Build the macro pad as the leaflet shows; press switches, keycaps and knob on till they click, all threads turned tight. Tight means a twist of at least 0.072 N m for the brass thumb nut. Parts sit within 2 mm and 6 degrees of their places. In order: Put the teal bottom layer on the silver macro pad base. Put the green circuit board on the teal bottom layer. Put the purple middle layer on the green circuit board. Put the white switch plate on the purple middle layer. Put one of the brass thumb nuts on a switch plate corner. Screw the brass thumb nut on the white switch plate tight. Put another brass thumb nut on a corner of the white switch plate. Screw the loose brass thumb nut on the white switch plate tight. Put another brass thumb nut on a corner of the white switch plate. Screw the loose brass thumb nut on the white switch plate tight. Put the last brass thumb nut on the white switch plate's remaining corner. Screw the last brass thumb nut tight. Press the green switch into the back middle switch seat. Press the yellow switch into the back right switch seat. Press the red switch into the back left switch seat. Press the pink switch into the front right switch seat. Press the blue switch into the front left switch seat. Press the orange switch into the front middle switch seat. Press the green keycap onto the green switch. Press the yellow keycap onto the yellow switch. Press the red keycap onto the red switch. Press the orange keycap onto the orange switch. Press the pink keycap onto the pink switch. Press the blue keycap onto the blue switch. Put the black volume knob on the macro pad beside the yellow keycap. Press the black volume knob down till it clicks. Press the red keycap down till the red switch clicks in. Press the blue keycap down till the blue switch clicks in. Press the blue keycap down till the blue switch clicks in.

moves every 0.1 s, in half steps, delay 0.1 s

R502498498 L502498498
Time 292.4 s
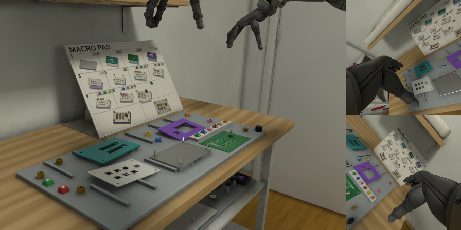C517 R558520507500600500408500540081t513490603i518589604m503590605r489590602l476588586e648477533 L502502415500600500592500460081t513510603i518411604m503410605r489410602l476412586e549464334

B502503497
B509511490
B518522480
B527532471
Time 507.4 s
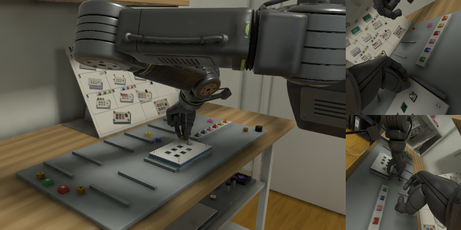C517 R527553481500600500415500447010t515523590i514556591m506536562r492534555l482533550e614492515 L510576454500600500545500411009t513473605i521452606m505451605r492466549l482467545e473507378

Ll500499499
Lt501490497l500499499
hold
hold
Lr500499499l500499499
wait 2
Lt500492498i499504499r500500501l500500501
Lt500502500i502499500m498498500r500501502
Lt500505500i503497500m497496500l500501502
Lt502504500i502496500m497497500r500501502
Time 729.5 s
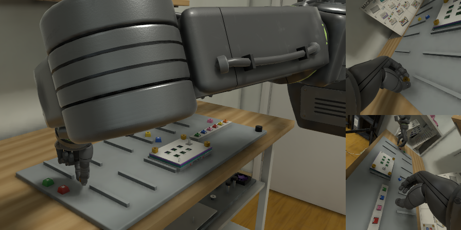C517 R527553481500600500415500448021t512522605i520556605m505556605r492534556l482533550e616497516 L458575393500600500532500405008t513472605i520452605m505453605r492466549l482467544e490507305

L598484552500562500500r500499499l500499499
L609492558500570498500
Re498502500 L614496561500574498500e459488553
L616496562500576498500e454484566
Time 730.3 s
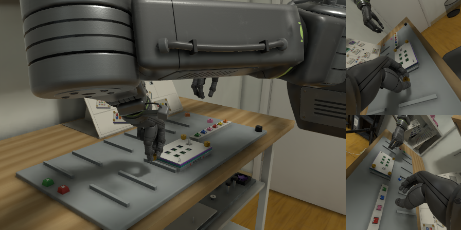C517 R527553481500600500414500448021t512522605i520556605m505556605r492534556l482533550e616498516 L493572412500600500455500411008t513472605i520452605m505453605r491464547l482465543e479504321

L574502539502546498500
L552506526502532500500e480498559
L534510515500520500500
L517510505
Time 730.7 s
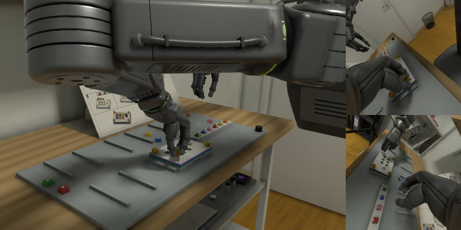C517 R527553481500600500414500448021t512522605i520556605m505556605r492534556l482533550e616498516 L505573419500600500433500426008t513472605i520452605m505453605r491464547l482465543e474504333

L508506502
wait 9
L500500498
L500502498
L502504498
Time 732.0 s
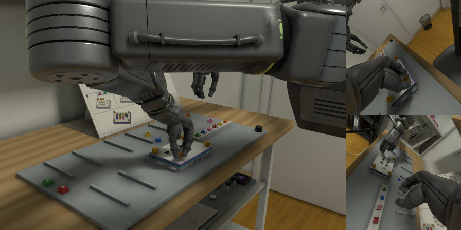C517 R527553481500600500414500448021t512522605i520556605m505556605r492534556l482533550e616498516 L506574419500600500431500427008t513472605i520452605m505453605r491464547l482465543e473504336

L502506498
L502508498
L502508498
L502508500
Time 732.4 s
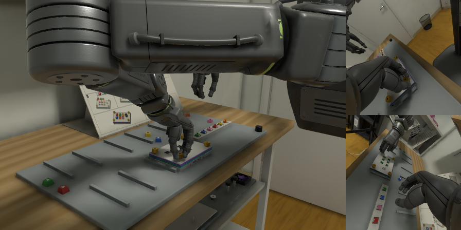C517 R527553481500600500414500448021t512522605i520556605m505556605r492534556l482533550e616498516 L506575419500600500431500427008t513472605i520452605m505453605r491464547l482465543e473504336

L502506500
hold
L500500498
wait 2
Lt501491498m500504499
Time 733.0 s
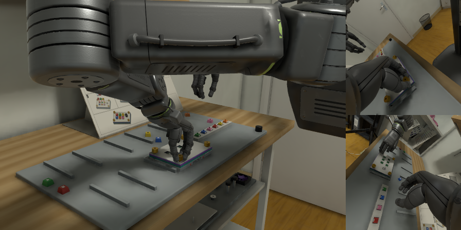C517 R527553481500600500414500448021t512522605i520556605m505556605r492534556l482533550e616498516 L506576419500600500431500427008t513473605i520452605m505453605r491464547l482465543e473505337

Lt500501500i502499500m498499500r500500501l500500501
Lt500505500i503496500m497497500r500501502
Lt501504500i502496500m496498500l500501502
Lt503503500i499496500m496500500r500501502
Lt504501500i497497500m497502500r500500502l501501502
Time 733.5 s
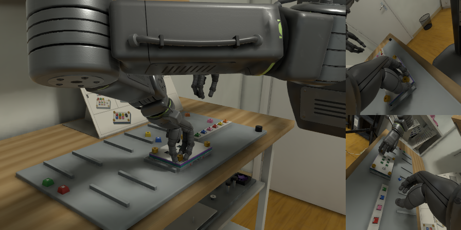C517 R527553481500600500414500448021t512522605i520556605m505556605r492534556l482533550e616498516 L506576419500600500431500427014t513476605i522449605m503450605r491465549l481465544e473505337

Lt504500500i496498500m499503500
Lt502497500i497501500m500503500
Lt500492499i498505499m502505499r500500501l500500501
Lt498487497i498509498m504506498
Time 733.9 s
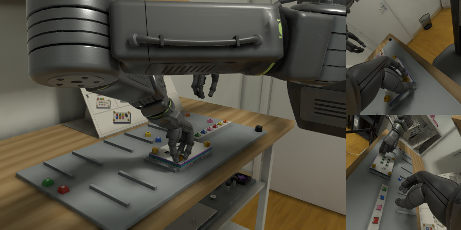C517 R527553481500600500415500448021t512522605i520556605m505556605r492534556l482533550e616498516 L506576419500600500431500427013t518475605i518447605m500453606r491465551l482466546e473505337

Lt495489498i499510498m504504499
hold
Lm502502499
L502500498i500509497m501502498
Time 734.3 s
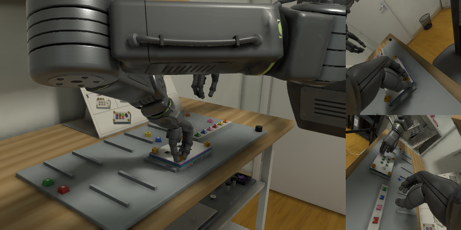C517 R527553481500600500414500448021t512522605i520556605m505556605r492534556l482533550e616498516 L506576419500600500431500427008t515473605i518450606m504454606r491465551l482466546e473505337

Lt497489496i501509497m501502498
Lt497489496m502502498r500500501
Lt497488496i501510498
Lm502503498
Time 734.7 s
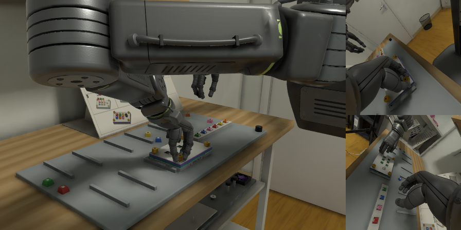C517 R527553481500600500414500448021t512522605i520556605m505556605r492534556l482533550e616498516 L506576419500600500431500427009t512473605i520451605m507452606r491465552l482466546e473505337

hold
Lt498499500i501502499m501500499
Lt498501500i503500499m500498499
Lt498503500i504498500m498496499
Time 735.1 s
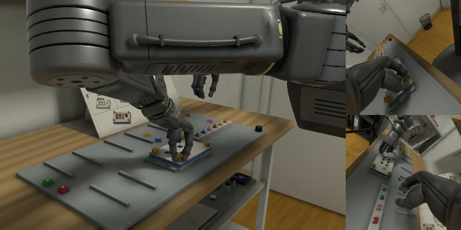C517 R527553481500600500414500448021t512522605i520556605m505556605r492534556l482533550e616498516 L506576419500600500431500427009t508473605i523454605m509449606r491465552l482466546e473505337

Lt500503500i503498500m497497500
Lt503503500i500495500m495500500
Lt508502500i496494500m493504500
Lt510501500i494494500m494506500
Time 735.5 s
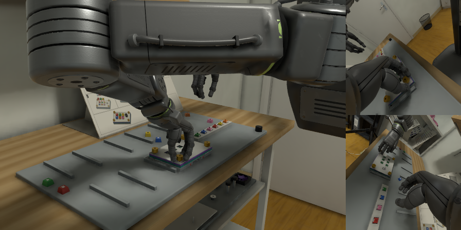C517 R527553481500600500415500448021t512522605i520556605m505556605r492534556l482533550e616498516 L506576419500600500431500427015t509476605i525451605m505447605r491465552l482466546e473505337

Lt507499500i494497500m497506500
Lt503494499i496502499m500506499
Lt499489498i497507499m503507499
Lt498487497i498510498m504506498
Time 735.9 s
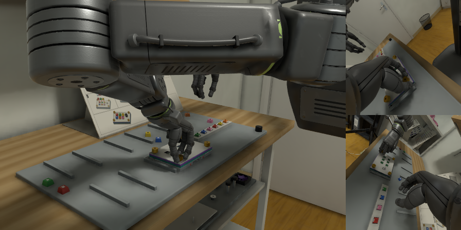C517 R527553481500600500415500448021t512522605i520556605m505556605r492534556l482533550e616498516 L506576419500600500431500427010t517474604i518448605m501454605r491465552l482466546e473505337

Lt496490498m503503499
Li500508498m502502499
Lt496490497i500508498m501502499
Lt496489497i501508498m502502499
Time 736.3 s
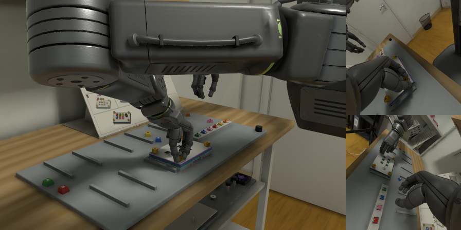C517 R527553481500600500414500448021t512522605i520556605m505556605r492534556l482533550e616498516 L506576419500600500431500427009t515473605i518451605m504454606r491465552l482466546e473505337

Li501509498m502502498
Lt497488497
Lt498488497i500509498m502503498
hold
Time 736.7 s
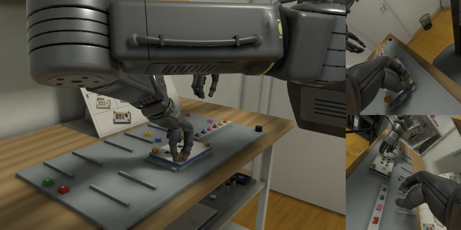C517 R527553481500600500414500448021t512522605i520556605m505556605r492534556l482533550e616498516 L506576419500600500431500427008t511473605i521453606m507451606r491465552l482466546e473505337

Lt500488497
Lt499500500i502500500m500499499
Lt498503500i504498500m499496499
Lt498504500i504497500m498496499
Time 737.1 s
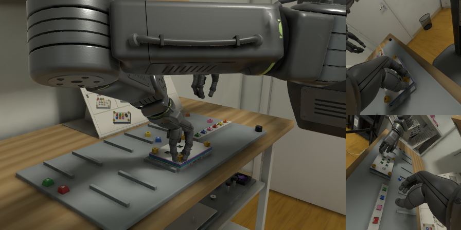C517 R527553481500600500415500448021t512522605i520556605m505556605r492534556l482533550e616498516 L506576419500600500431500427008t508473605i523455606m509449606r491465552l482466546e473505337

Lt501504500i502496500m496498500
Lt506503500i498494500m494502500
Lt510501500i494494500m493506500
Lt509500500i493495500m495506500
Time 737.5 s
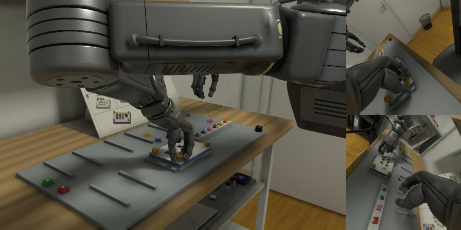C517 R527553481500600500415500448021t512522605i520556605m505556605r492534556l482533550e616498516 L506576419500600500431500427016t511477605i524450606m504448605r491465552l482466546e473505337

Lt505496499i495500499m498506499
Lt501491498i497506499m502506499
Lt498487497i498510498m504507498
Lt496489498i499509498m504504499
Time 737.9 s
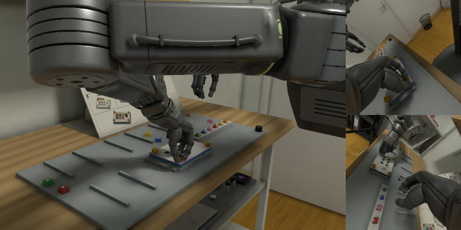C517 R527553481500600500414500448021t512522605i520556605m505556605r492534556l482533550e616498516 L506576419500600500431500427008t517473604i518449605m501455605r491465552l482466546e473505337

Lm502502500
Lt496491497m502501499
Lt496490497i500508498
Li501508498m502501498
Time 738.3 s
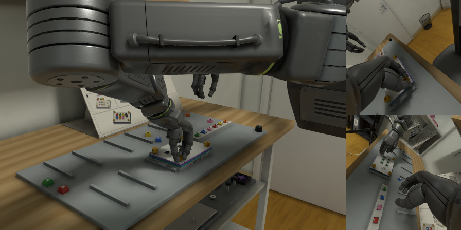C517 R527553481500600500414500448021t512522605i520556605m505556605r492534556l482533550e616498516 L506576419500600500431500427008t515472605i518451605m505454606r491465552l482466546e473505337

Lt496489497i501509498m502502498
hold
Lt498488497i499509498
Lm501503499
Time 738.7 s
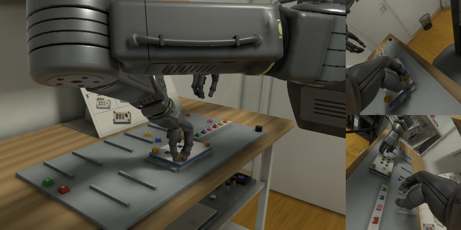C517 R527553481500600500414500448021t512522605i520556605m505556605r492534556l482533550e616498516 L506576419500600500431500427008t511472605i521453606m507451606r491465552l482466546e473505337

Lt498499500i502501500m501499500
Lt498502500i504499500m500497500
Lt497504500i504498500m499496500
Lt499503499i503497499m497497499
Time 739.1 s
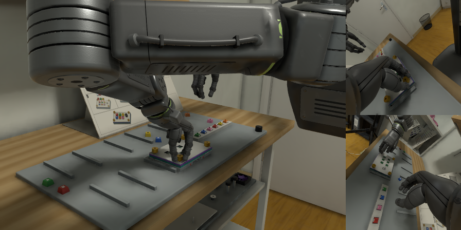C517 R527553481500600500415500448021t512522605i520556605m505556605r492534556l482533550e616498516 L506576419500600500431500427010t508474605i524454606m508449606r491465552l482466546e473505337

Lt504503500i499495500m495500500
Lt508502500i495494500m493504500
Lt510501500i493494500m494506500
Lt507498499i494498499m497506499
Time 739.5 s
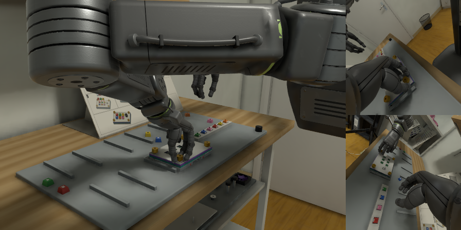C517 R527553481500600500415500448021t512522605i520556605m505556605r492534556l482533550e616498516 L506576419500600500431500427016t513477605i523448606m502449606r491465552l482466546e473505337

Lt502493499i496503499m501506499
Lt499488498i498508499m504507498
Lt498487497i498509498m504506498
Lt496491498i499508498m503502499
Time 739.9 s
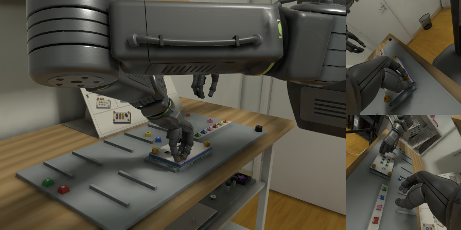C517 R527553481500600500414500448021t512522605i520556605m505556605r492534556l482533550e616498516 L506576419500600500431500427007t517472604i518450605m503456605r491465552l482466546e473505337

Lt496491498i500508498
Lt495490497m501501499
Li501508498m501501499
Lt496489497i501509498m502502499
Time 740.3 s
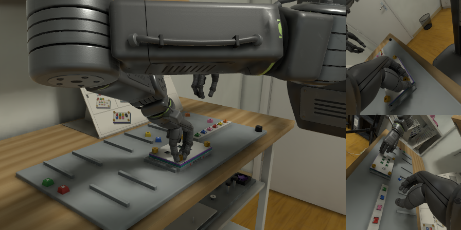C517 R527553481500600500414500448021t512522605i520556605m505556605r492534556l482533550e616498516 L506576419500600500431500427008t514473605i518451606m505454606r491465552l482466546e473505337

Lm502502498
Lt498488497i500509498m502503498
Lm501503498
Li499508497
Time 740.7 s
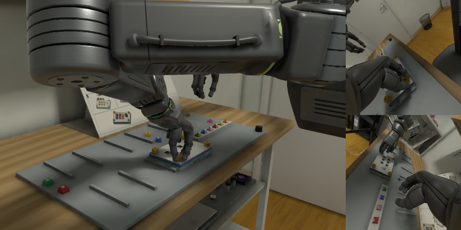C517 R527553481500600500414500448021t512522605i520556605m505556605r492534556l482533550e616498516 L506576419500600500431500427008t510472605i521454606m508451606r491465552l482466546e473505337

Lt498501500i503500500m500498500
Lt497504500i504498500m499496500
Lt498504500m498496500
Lt502504500i501496500m496499500
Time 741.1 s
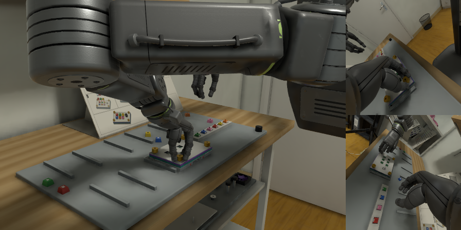C517 R527553481500600500415500448021t512522605i520556605m505556605r492534556l482533550e616498516 L506576419500600500431500427011t508474605i525454606m508448606r491465552l482466546e473505337

Lt507502500i497494500m494503500
Lt510501500i494494500m493506500
Lt508499499i494496499m496506499
Lt504495499i495501499m499506499
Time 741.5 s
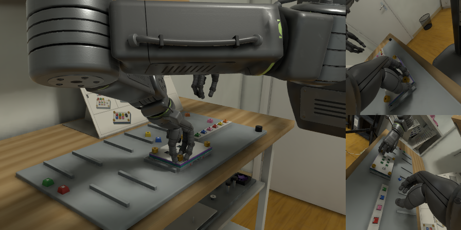C517 R527553481500600500415500448021t512522605i520556605m505556605r492534556l482533550e616498516 L506576419500600500431500427015t515477605i521448606m501451606r491465552l482466546e473505337

Lt500490498i497506498m503506498
Lt498487497i498509498m504506498
Lt496490498i499509498m503503499
Lt496491498m502502500
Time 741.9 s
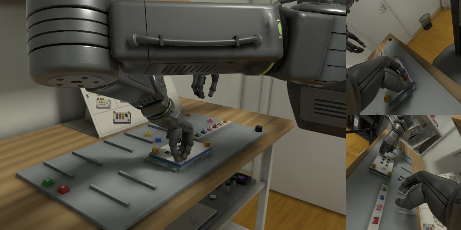C517 R527553481500600500414500448021t512522605i520556605m505556605r492534556l482533550e616498516 L506576419500600500431500427007t517472604i518450605m503455605r491465552l482466546e473505337

Li500508498m501501499
Lt496490497m502501499
Lt496489497i501508498
Li501509498m502502498
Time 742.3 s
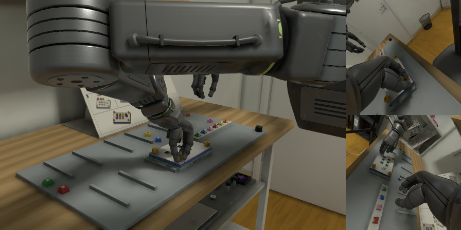C517 R527553481500600500414500448021t512522605i520556605m505556605r492534556l482533550e616498516 L506576419500600500431500427008t514473605i518451605m505453606r491465552l482466546e473505337

Lt497488497m502502498
Li500509498
hold
Lt498500500i502501500m501499500
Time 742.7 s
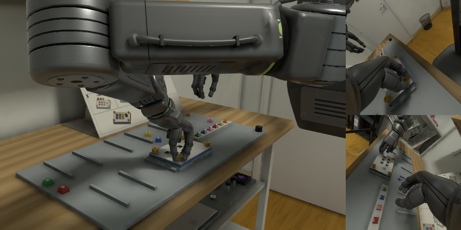C517 R527553481500600500414500448021t512522605i520556605m505556605r492534556l482533550e616498516 L506576419500600500431500427007t510472605i522454606m508451606r491465552l482466546e473505337

Lt497503500i503498500m499496500
Lt498504500i503497500m499496500
Lt500503500i502497500m497498500
Lt505503500i498495500m495501500
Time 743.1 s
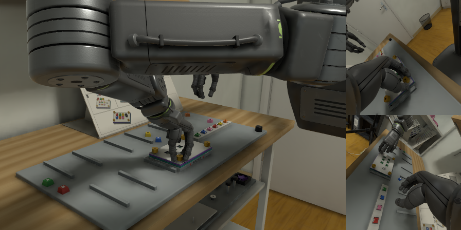C517 R527553481500600500415500448021t512522605i520556605m505556605r492534556l482533550e616498516 L506576419500600500431500427013t507475605i525453606m508447606r491465552l482466546e473505337

Lt509502500i495494500m493505500
Lt509500500i493494500m494506500
Lt506497499i495498499m497506499
Lt501492498i496504499m501506498
